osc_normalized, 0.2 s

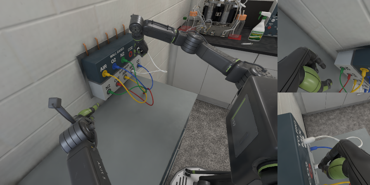R 625 -387 285, 57 -4 -82, -66 -61 -44, 0, tips 8 47 122, 18 45 124, 7 44 71, -10 40 63, -21 39 57. L 622 82 284, 5 -96 -27, -77 -21 60, 17, tips 15 -24 124, 15 -69 125, 7 -43 74, -10 -40 66, -21 -39 59. Base. Camera 306 371 694, 28 -69 -66, -94 -35 -4

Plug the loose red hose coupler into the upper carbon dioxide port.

[0.000, 0.000, 0.000, 0.000, 0.000, 0.000, 1.00, 0.000, 0.000, 0.000, 0.008, 0.003, -0.001, 0.000, 0.001, -0.014, 0.000, 0.006, -0.006, 0.000, 0.000, 0.000, 0.000, 0.000, 0.000, 0.000, 0.000, 0.000, 0.65, 0.000, 0.000, 0.000, 0.000, 0.000, 0.000, 0.000, 0.000, 0.000, 0.000, 0.000, 0.000, 0.000, 0.000, 0.000, 0.000, 0.000, 0.000]
